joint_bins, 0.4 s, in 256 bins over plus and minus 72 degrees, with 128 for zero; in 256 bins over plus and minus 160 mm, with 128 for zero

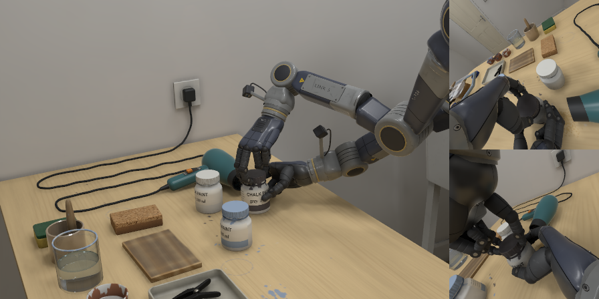R joints -85 47 120 68 73 -29 -60, 532 65 45, 52 77 -37, 83 -56 0, 56, tips 17 11 124, 24 83 126, 6 82 126, -10 43 56, -22 42 51. L joints -44 40 23 62 -52 -98 85, 534 71 92, 1 0 -100, -38 -92 -1, 45, tips 12 -15 124, 24 -76 125, 4 -75 125, -10 -43 56, -22 -42 51. Torso joints 615. Camera 127 1322 647, 33 -88 -35, -94 -34 -5

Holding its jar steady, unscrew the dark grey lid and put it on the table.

128 128 128 128 128 128 128 108 128 128 128 128 128 128 128 128 128 128 128 128 128 128 128 128 127 128 130 129 129 125 83 122 157 147 130 111 136 128 114 136 128 128 128 128 128 128 128
